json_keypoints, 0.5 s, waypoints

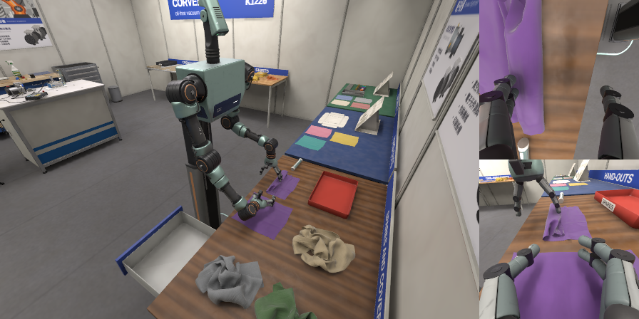R 364 15 850, 0 95 -31, 100 0 0, 60, tips 0 -39 146, 12 37 146, -12 37 146. L 290 223 836, 5 0 -100, -100 0 -5, 126, tips 0 75 146, 12 -74 147, -12 -73 147. Base. Camera 744 -845 1716, -46 70 -55, 84 54 -2
{"right": {"points": [364.2, -99.2, 887.1, 324.2, 14.8, 849.9, 403.8, 15.0, 849.9], "thumb": [0.0, -39.2, 145.5], "index": [11.5, 37.5, 146.4], "middle": [-11.5, 37.5, 146.4]}, "left": {"points": [284.2, 222.2, 956.0, 217.5, 222.8, 832.3, 363.4, 222.4, 840.0], "thumb": [0.0, 74.6, 145.9], "index": [11.5, -73.6, 146.7], "middle": [-11.5, -72.9, 147.1]}, "base": [0.0, 0.0, 0.000]}

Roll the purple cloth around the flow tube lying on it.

{"right": {"points": [364.1, -99.2, 887.0, 323.8, 14.8, 849.9, 404.0, 15.0, 849.9], "thumb": [0.0, -39.5, 145.6], "index": [11.5, 38.5, 146.3], "middle": [-11.5, 37.2, 146.3]}, "left": {"points": [267.6, 222.1, 971.0, 200.8, 222.7, 847.4, 346.7, 222.3, 854.9], "thumb": [0.0, 75.7, 146.0], "index": [11.5, -73.7, 147.2], "middle": [-11.5, -73.3, 147.1]}, "base": [0.1, -0.2, 0.000]}
